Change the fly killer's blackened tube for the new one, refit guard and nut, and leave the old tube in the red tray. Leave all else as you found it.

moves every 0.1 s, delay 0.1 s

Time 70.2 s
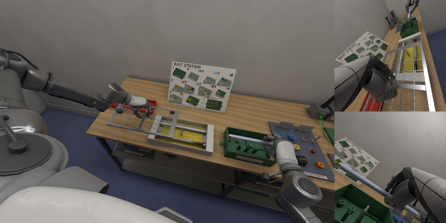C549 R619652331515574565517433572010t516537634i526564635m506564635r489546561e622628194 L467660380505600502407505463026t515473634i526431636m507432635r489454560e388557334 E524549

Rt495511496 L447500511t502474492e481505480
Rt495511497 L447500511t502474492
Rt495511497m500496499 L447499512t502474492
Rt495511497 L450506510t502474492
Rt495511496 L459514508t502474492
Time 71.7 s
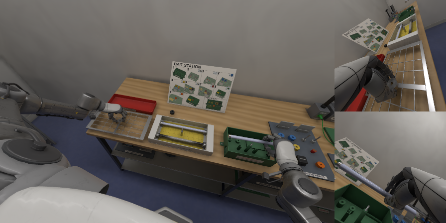C549 R620652331515574565517433572010t516537634i526564635m507564635r489546561e622628194 L427684389505600502407505463026t515473634i526431636m507432635r489454560e380576322 E524549

Rt495511496 L501498499t501474492
Rt495511496 L502498499t501474492
Rt495511497 L503498499t501474492
Rt495511497 Lt501474492
Rt495511497 Lt501474492
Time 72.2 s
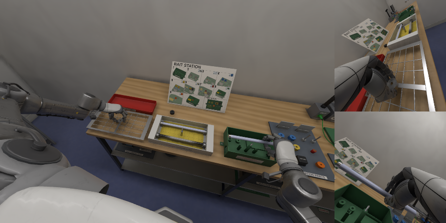C549 R620652331515574565517433572011t516537634i526563635m507564635r489546561e622628194 L427684389505600502407505463026t515473634i526431636m507432635r489454560e380576322 E524549

Rt495512496 Lt501474492
Rt495512496 L500499499t501474492
Rt495512496 L499504499500501498500t501474492
Rt495511496 L499510498t501474492
Rt495511496 L499511498500501498500t501474492
Rt495511496 L500508498t501474492
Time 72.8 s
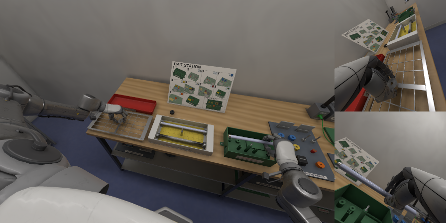C549 R620652331515574565517433572010t516537634i526563635m507564635r489546561e622628194 L427686390506600501407507464026t515473634i526431636m507432635r489454560e381579322 E524549

Rt495512497 L501503499t501474492
Rt495511497 L501500499500500501500t501474492
Rt495512497 Lt501474492
Rt495512496 Lt501474492
Rt495512496 Lt500480495i498512496m499508497
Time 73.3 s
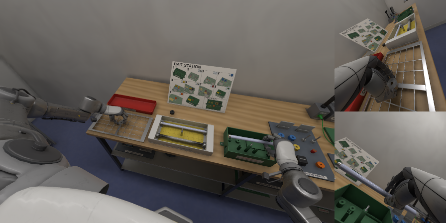C549 R620652331515574565517433572010t516537634i526563635m507564635r489546561e622628194 L427689389507600501407507464026t515473634i526431636m507432635r489454560e382582323 E524549

Rt495512496 L500499499t500493499i499504499m500503499
Rt495511496m500494498 Lt500501500i500499500m500499500
Rt495511496 L500499498
Rt495511496 Li500499500m500499500
Rt495512496 Lt500501500i500499500m500499500
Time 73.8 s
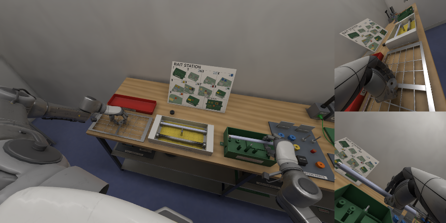C549 R620652331515574565517433572010t516537634i526563635m507564636r489546561e622628194 L427689390507600501407507464029t514475634i526430636m507430636r489454560e382582323 E524549

Rt496512496 L501497499t500503500i500497500m500497500
Rt496512496 L501484499t499506499i500492499m500491499r500501503
Rt496512496 L501470499i500491499m500491499r500501506
Rt496512496 L503460497500499500500t500502500i500494500m500494500r500501506
Rt496512496 L508456495500498500500t500499500r500501506
